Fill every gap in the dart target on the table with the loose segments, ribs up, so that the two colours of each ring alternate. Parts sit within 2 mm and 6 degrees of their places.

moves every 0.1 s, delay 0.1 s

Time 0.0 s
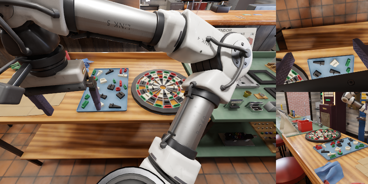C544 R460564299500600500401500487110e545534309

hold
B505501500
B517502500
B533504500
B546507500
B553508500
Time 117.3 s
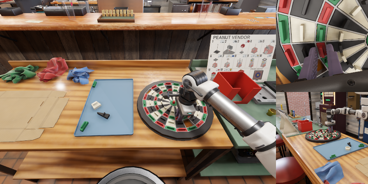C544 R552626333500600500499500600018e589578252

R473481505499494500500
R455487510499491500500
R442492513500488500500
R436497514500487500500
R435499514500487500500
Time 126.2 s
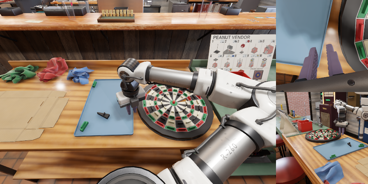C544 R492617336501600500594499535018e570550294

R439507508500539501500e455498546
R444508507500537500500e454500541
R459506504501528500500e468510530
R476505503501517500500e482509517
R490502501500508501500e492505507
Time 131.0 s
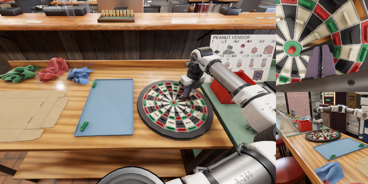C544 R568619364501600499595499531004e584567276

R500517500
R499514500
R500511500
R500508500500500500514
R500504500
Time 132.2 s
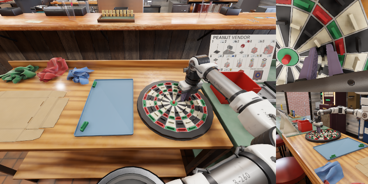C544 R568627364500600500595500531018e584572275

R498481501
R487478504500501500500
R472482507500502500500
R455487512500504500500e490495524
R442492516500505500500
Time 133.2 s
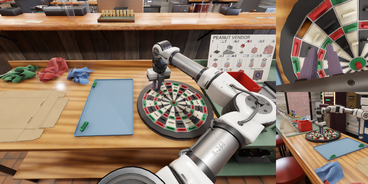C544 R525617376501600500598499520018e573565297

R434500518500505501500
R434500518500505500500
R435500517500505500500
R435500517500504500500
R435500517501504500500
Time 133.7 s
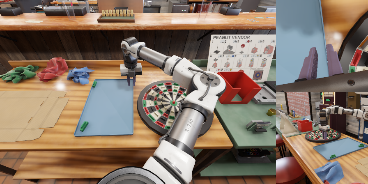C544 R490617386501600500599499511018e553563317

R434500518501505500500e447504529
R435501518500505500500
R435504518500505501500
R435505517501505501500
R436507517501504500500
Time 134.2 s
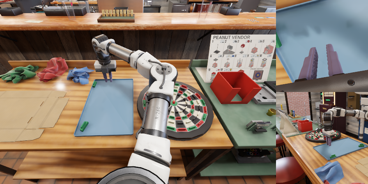C544 R455618396500600500600500501018e523565333

R441508516500504500500
R457507512500503500500
R475505507501502500500
R490502504
hold
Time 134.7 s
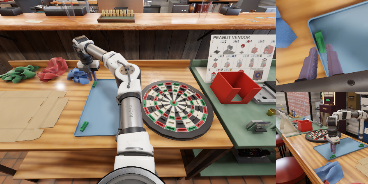C544 R431621402501600500600499496018e493568336

hold
hold
R500509500
R500516501
R500516501
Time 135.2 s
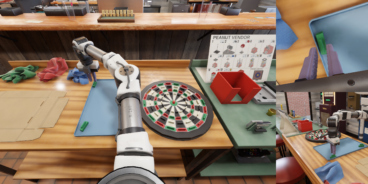C544 R431623402501600501600499496018e492568336

R500510500500500500482
R500505500
hold
R500501500
hold
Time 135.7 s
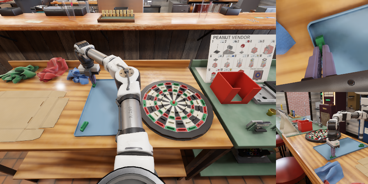C544 R431627403501600501600499496004e492571336

hold
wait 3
R500488500
R502476500500498500500
R510471498500490500500
R520475496500481500500
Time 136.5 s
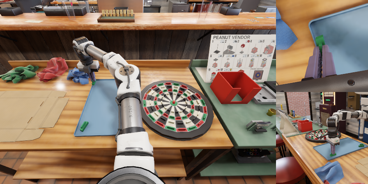C544 R432620402501600501600499499004e493568336

R533482493500472501500
R542489491500466501500
R546494490500463500500
R546498489500462500500
R546500489499462500500
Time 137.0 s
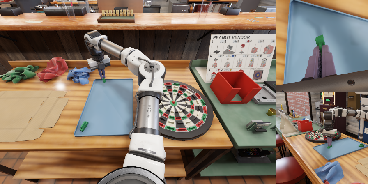C544 R452613398500600501584499554004e513564334

R547500490499462500500
R547500490500461500500
R547500489500461500500
R547500489500462500500
R547500490500462499500
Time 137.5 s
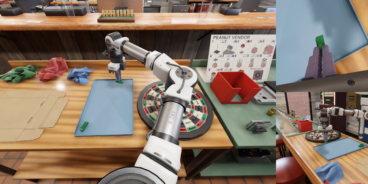C544 R479614391499600501521500598004e541565325

R547500490500462499500
R546501490499462499500
R546503490500461500500
R547506490500461500500
R546508490500462499500
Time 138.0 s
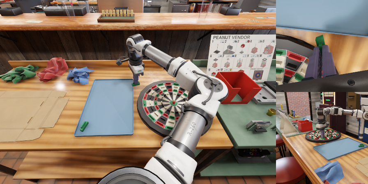C544 R502615386500600500458500591004e555567316

R542509490500464499500
R531507493500472499500
R519505496500482500500
R508503498
R502501500500498500500
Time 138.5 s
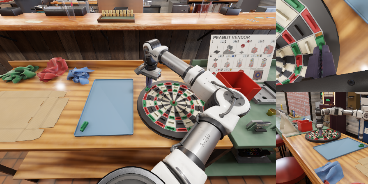C544 R519618382500600500420500559004e566571306

hold
hold
R500508500
R501516500
R501518500
R500514500
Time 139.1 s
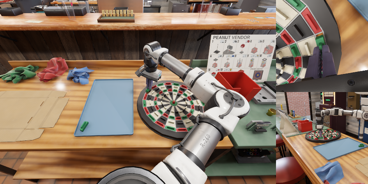C544 R519623382501600500419500559004e567573306

R500511500
R500508500499500499514
R500504500
R500501500500500500500
hold
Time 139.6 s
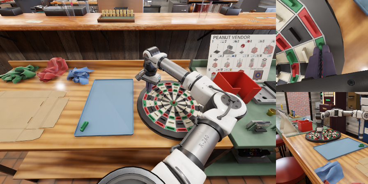C544 R519627382501600499419502559004e566574306

hold
hold
hold
hold
R500491500
R499482499500501500500e498494502
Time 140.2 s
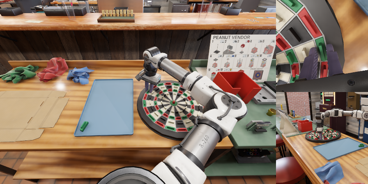C544 R519626382501600500419501559018e567574306

R491478494500510500500
R482482487500520500500
R471487479500531500500
R462492472500538500500
R457496470500542500500
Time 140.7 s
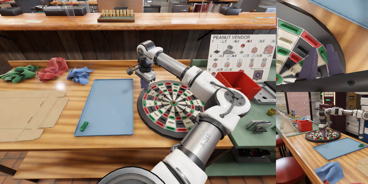C544 R510617375501600500445501583018e566570306

R457499469499543501500
R457500469499542501500
R457500469500542501500
R457500470500543500500e486492512
R457500470499543500500
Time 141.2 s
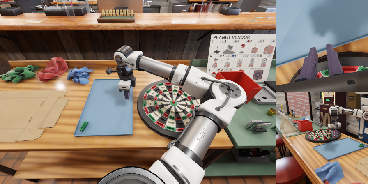C544 R486617359500600500519500598018e562565309

R457501470499543501500
R457501469500543501500
R458500469500542500500
R458500470500542500500
R457503470500543500500
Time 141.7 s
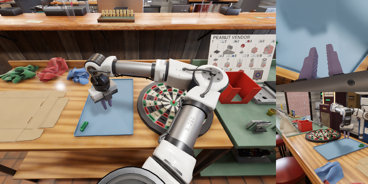C544 R463617343500600500583500556018e551558317

R457505469499543500500
R458507470499542500500e462487516
R461508472500540500500e463490514
R472507480500531500500e473501512
R483504488500520501500e485512510
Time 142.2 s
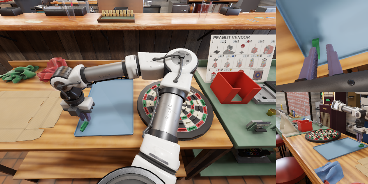C544 R440621326501600500598499480018e529550327

R493502495500510501500e495512506
hold
hold
hold
R500508500
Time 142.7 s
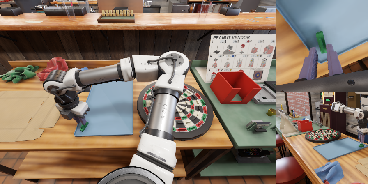C544 R438621325500600500596500471018e527553328

R499516500
R499515500
R500510500500500500482
R500505500
R500503500
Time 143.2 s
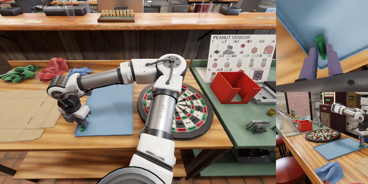C544 R438627325500600500596500471018e527555329

hold
hold
hold
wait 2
R501488500
R503475501
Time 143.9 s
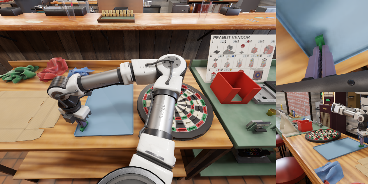C544 R438626325500600500596500471004e527555329

R513471505500497500500
R526474510499494500500
R543482518499492500500
R557490523500490499500
R563496525500489499500e555513470
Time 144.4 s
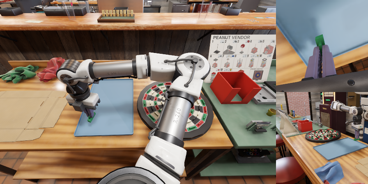C544 R452614331500600500598500480004e539551323

R563498525500488500500e550516468
R563500526500489500500e545515466
R563500526501489499500e539514466
R563500525501488499500
R563501525500488499500
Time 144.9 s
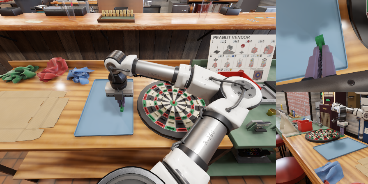C544 R490613345500600500600500504004e568561301

R563501526500489500500
R563500526500489500500
R563500526500488499500
R563500525500488499500
R563500526501489499500
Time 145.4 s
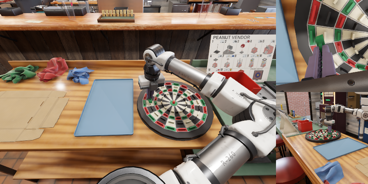C544 R524614359500600499597500525004e578566288

R563500526501489500500
R563500526500488500500
R562501526500488499500
R562503526501488499500
R562506526501488499500
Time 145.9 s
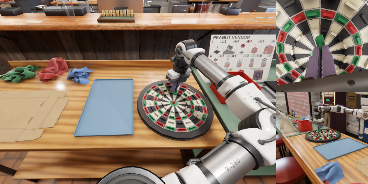C544 R555614370500600499590500543004e580568285

R561508526501489499500
R557509525501489499500
R541507519501492499500
R524505512500495499500
R509502506500497499500
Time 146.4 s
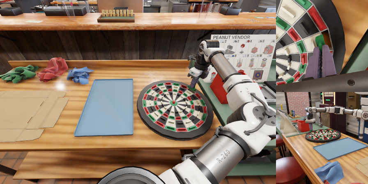C544 R584618381501600500582500558004e576570292

R502501502
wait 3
R499500501
hold
R499500501
hold
hold
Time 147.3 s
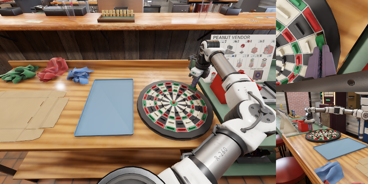C544 R585618382501600500580499559004e575570294

hold
R500507500
R500515500500500501500
R500518500
R501515500
R500511500
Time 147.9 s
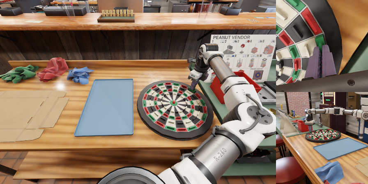C544 R585623382500600499580500559004e576573293

R500509500501500500514
hold
R500501500500500500500
hold
hold
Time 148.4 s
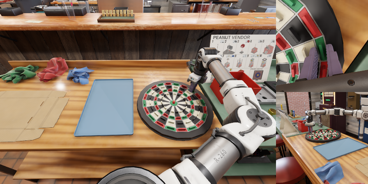C544 R585627382501600500580499559018e576574293

hold
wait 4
R500493500
R500485499
R498475496
R495466490500500500540
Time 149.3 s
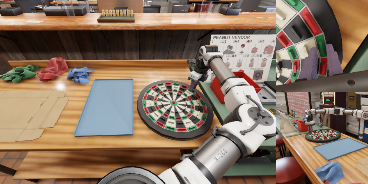C544 R585623382501600500581500559018e576573293

R486454476500500500540
R476447460500500500540
R469452450500500500540e513466456
R467462448499500500540
R473475457499500500540
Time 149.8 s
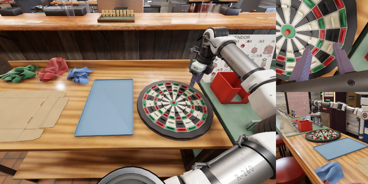C544 R572597362501600500581499559055e582557274

R482484470499500501540
R490492483499500501540
R495496492
hold
hold
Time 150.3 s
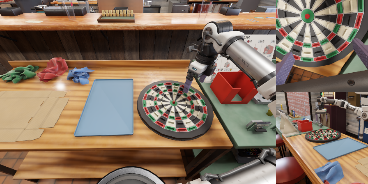C544 R566592353501600500581499559109e583554267

hold
hold
hold
hold
hold
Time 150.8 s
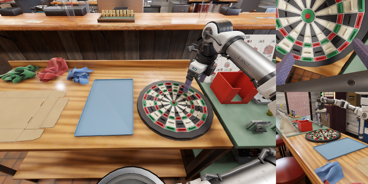C544 R566592353501600500580500559109e583554267

hold
hold
hold
hold
hold
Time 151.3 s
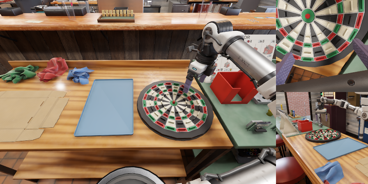C544 R566592353501600500580500559109e583554267

done
